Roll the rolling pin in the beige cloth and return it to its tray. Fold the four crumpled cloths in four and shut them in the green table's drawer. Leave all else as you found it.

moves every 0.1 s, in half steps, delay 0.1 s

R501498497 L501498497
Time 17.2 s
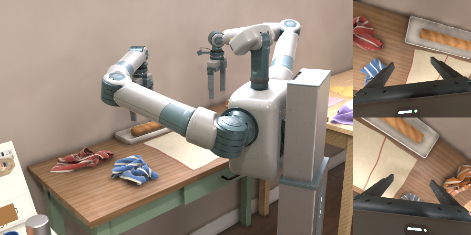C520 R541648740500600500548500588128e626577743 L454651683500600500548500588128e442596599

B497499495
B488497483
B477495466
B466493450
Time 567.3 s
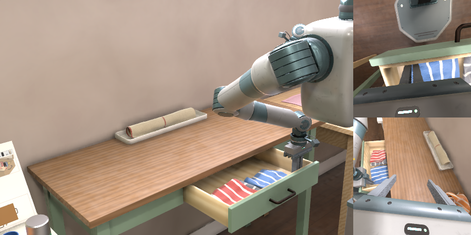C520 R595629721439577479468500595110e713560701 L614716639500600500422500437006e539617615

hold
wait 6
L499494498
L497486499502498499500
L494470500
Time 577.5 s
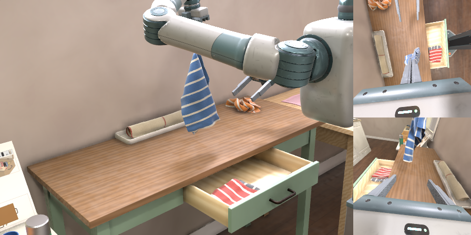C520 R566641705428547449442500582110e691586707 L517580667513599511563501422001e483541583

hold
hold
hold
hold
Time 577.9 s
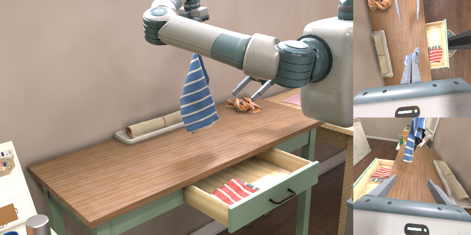C520 R566641705428547449442500582110e691586707 L517580667513599511563501422001e483541583

hold
hold
hold
hold
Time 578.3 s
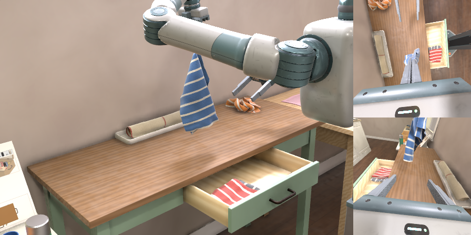C520 R566641705428547449442500582110e691586707 L517580667513599511563501422001e483541583

hold
hold
hold
hold
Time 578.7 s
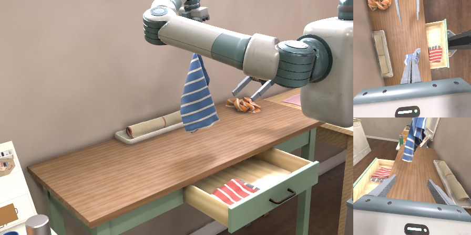C520 R566641705428547449442500582110e691586707 L517580667513599511563501422001e483541583

hold
hold
R494498496501500502497 L501498496500492500500
R489498491499500503500 L501498496500486500500
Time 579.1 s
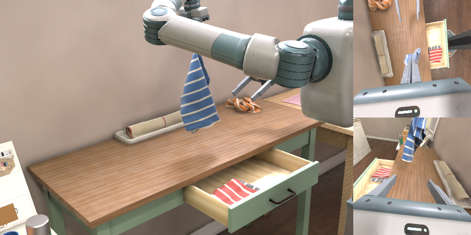C520 R566641705428547449442500582108e691586707 L517580667513599511563500422001e483541583

R481498487497502503495 L499498496500474500500
R474496483497502505489 L499496498502466499500
R468496481497502505500e479528499 L499496498502462499500
R468496479497502505495 L501496497500460500500
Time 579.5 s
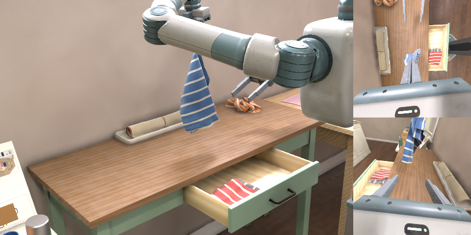C520 R563641704427545449443500582096e689587707 L517580668511598513573501432001e483541582

R468498479496502506500 L501498496500458500500
R468498481496502506494 L501498496500458500500
R468498481496502506500 L501498496500458500500
R468498481496502506495e473532496 L499498496500458500500
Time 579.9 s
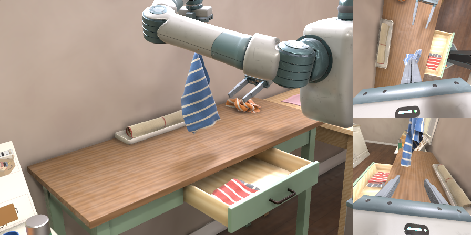C520 R558641701425542449444500583085e687591706 L517580668508598515587501450001e483540581

R468496481496502506500e475532495 L499498496499458498500
R468498479496500508494e475536494 L501496496502458499500
R468498479498500507500e473528496 L501496496502460499500
R468498481498502507495e473528496 L501496496500460500500
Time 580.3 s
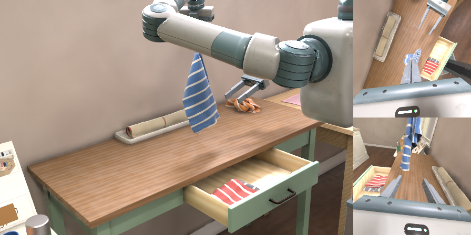C520 R553641698423538448444500583074e684596706 L517580668505598517596500472001e483539581

R468496481497502505500e475530494 L499498496500458500500
R467496481496502506494e475528494 L501498496500458500500
R468498481496502506500e473528494 L501498496500458500500
R469498483496502506497 L500496494500460500500e504488501
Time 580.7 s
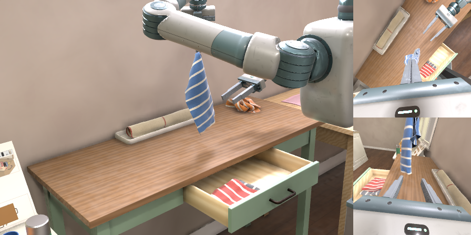C520 R548641695422534448445500583063e681600705 L517580668500598518600500495001e483537580

R473498482497502505500 L500496494500466500500
R479498486 L501496496500472500500
R486496490499500503500 L501498496
hold
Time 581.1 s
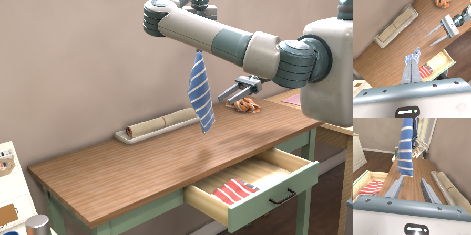C520 R544641693420532448445500584060e678603704 L517580667497598517599500514001e484535581

hold
hold
hold
hold
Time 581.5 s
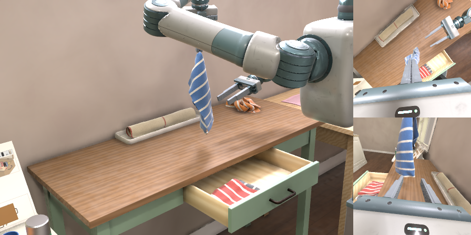C520 R543641693421531448445500584060e677603704 L517580667497598517599500516001e484534581

hold
R503498497
hold
hold
hold
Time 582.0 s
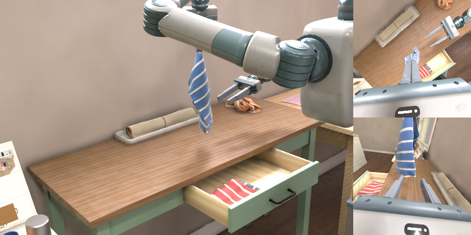C520 R543641693421531448445500584060e677603704 L517580667497598517599500516001e484534581

L501498497500498500500
hold
hold
L499498496
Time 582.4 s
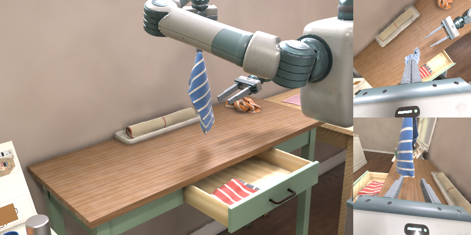C520 R543641693421531448445500584060e677603704 L517580667497599517599500516001e484534581

hold
hold
hold
hold
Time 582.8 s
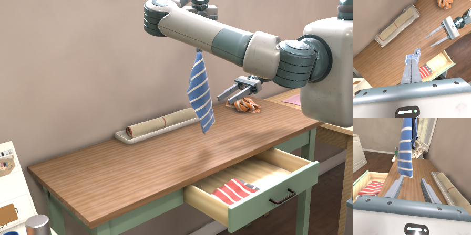C520 R543641693421531448445500584060e677603704 L517580667497599517599500516001e484534581

hold
hold
hold
hold
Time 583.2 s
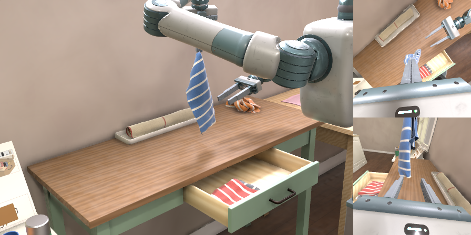C520 R543641693421531448445500584060e677603704 L517580667497599517599500516001e484534581

hold
hold
hold
hold
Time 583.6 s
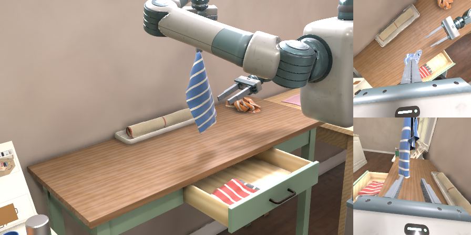C520 R543641693421531448445500584060e677603704 L517580667497599517599500516001e484534581

hold
R490500495500494500500
R479504492500486500500
R464508487500476500500
R453512484500468500503
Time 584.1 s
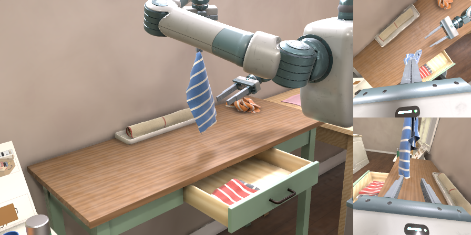C520 R542642693423531444442500581060e675604704 L517580667497599517599501516001e484534581

R451514478502462499500
R454514475502460499500
R463512470502466499500
R470510468500474500500
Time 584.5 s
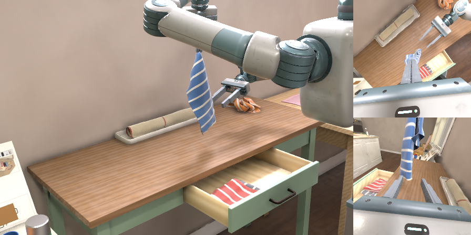C520 R534644690436531430426500568063e657606703 L516580667497599517599500516001e484534581

R474512466500484500500
R476510466
R476512466
R476512466
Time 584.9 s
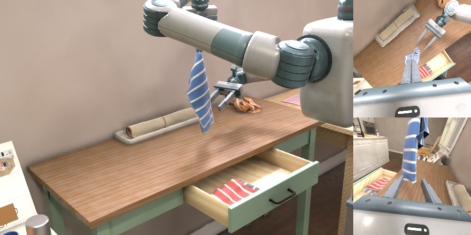C520 R530646685443531424420500560063e645607701 L516580667497599517599500516001e484534581

R476510466 L501498497
R478510465
R482508470
R487506475
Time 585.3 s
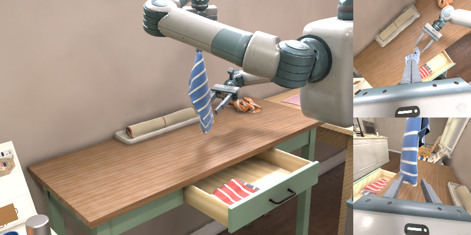C520 R526648680443531424420500560063e642609699 L516580667497599517599500516001e484534581

R492502484
hold
hold
hold
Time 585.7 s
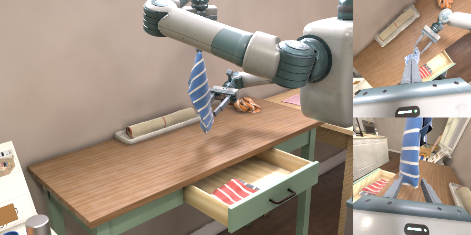C520 R524649677443531424420500560063e641610699 L516580667497599517599500516001e484534581

hold
hold
hold
hold
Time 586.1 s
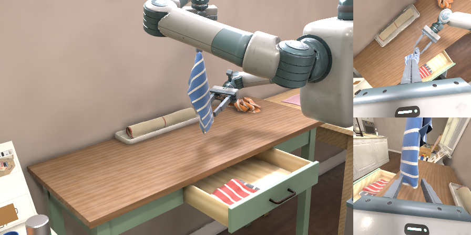C520 R524649677443531424420500560063e641610699 L516580667497599517599500516001e484534581

hold
hold
hold
hold
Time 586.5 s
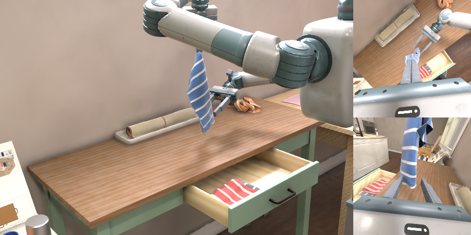C520 R524649677443531424420500560063e641610699 L516580667497599517599500516001e484534581

hold
R501498497500500500487
hold
hold
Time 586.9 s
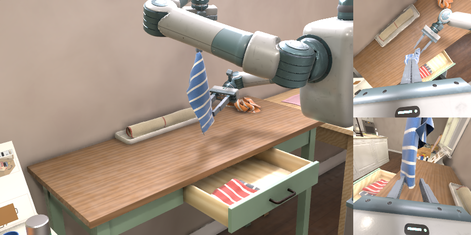C520 R524649677443531424420500560050e641610699 L516580667497599517599500516001e484534581

hold
R501498497500500500486
hold
hold
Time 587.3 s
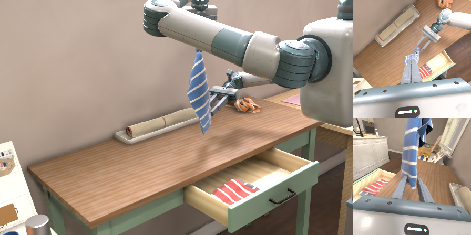C520 R524649677443531424420500560036e641610699 L516580667497599517599500516001e484534581

hold
R501496497501500502490
R501496497501500502490
R501498497500500500496
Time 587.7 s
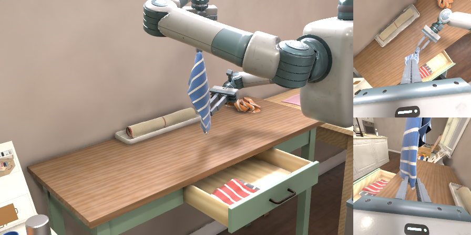C520 R524649677443530424420500560026e641610698 L516580667497599517599500516001e484534581

R501498497
hold
hold
R501498497502500499490
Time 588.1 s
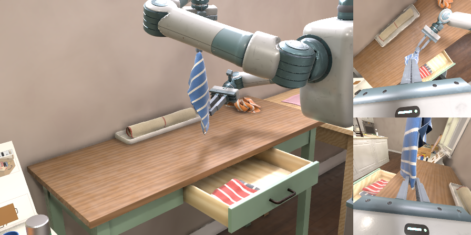C520 R524649677443530424420500560022e641610698 L516580667497599517599500516001e484534581

R501498497502500499490
R501498497500500500497
hold
hold
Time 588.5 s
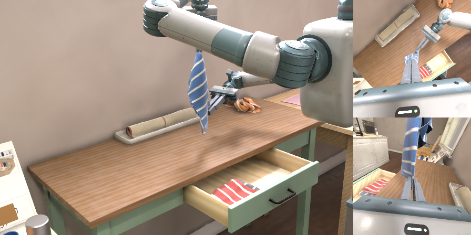C520 R524649677443531424420500560008e641610699 L516580667497599517599500516001e484534581

hold
R501496497501500502495
hold
hold
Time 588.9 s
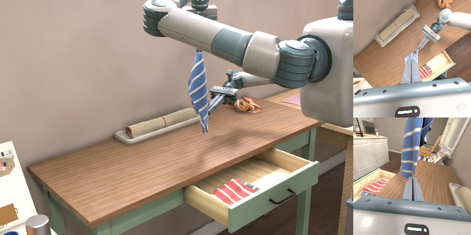C520 R524649677443530424420500560003e641610698 L516580667497599517599500516001e484534581

R501498497
hold
hold
hold
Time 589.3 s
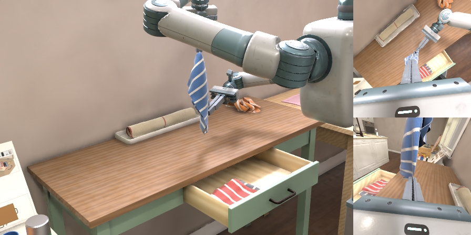C520 R524649677442530424420500560003e641611698 L516580667497599517599500516001e484534581

hold
hold
hold
hold
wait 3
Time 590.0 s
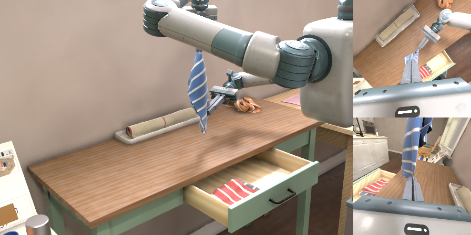C520 R524649677442530424420500560003e641611698 L516580667497599517599500516001e484534581

hold
hold
hold
hold
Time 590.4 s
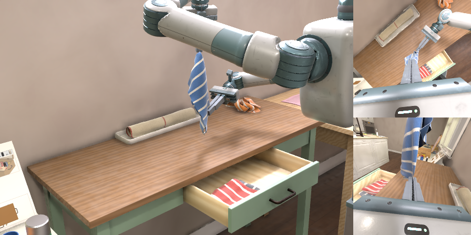C520 R524649677442530424420500560003e641611698 L516580667497599517599500516001e484534581

hold
hold
R510496499506502494500 L499502490500498500500
R521494501511502490500e521470518 L494506481499494498500
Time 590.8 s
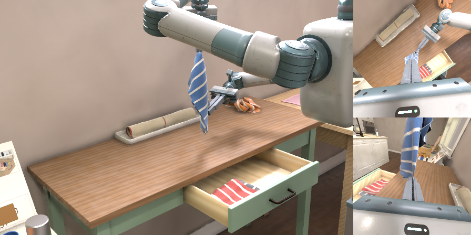C520 R524649677442530424420500560003e641611698 L516580667497599517599500516001e484534581

R538488507520504483500e542450531 L488514468497490499500
R549486509525506479500e552434538 L484520459497488499500
R556484511530508475500 L483528455496486499500
R558484510532508475500 L483532453495484497500
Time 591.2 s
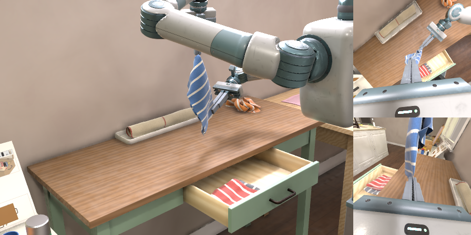C520 R530648679444543430422500563003e648604703 L514582663497599516598500521001e482536578

R558484509531506473500 L481536454493484498500
R556484509531506473500 L483540455493482498500
R555482507531506471500 L483546455493482498500
R555482507531508471500e519410519 L486550456495482497500e482522472
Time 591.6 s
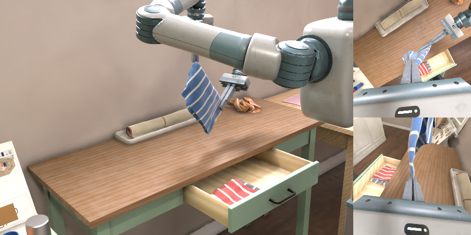C520 R539646681449563441425500566003e656591708 L512589656496599512595500530001e479539573

R552482506531508471500e509412516 L488552456495484497500
R551482502529508472500e502414512 L488556458495484497500
R549482501529506472500e494418508 L491562459495484497500
R546482500529506472500 L492566463495482497500
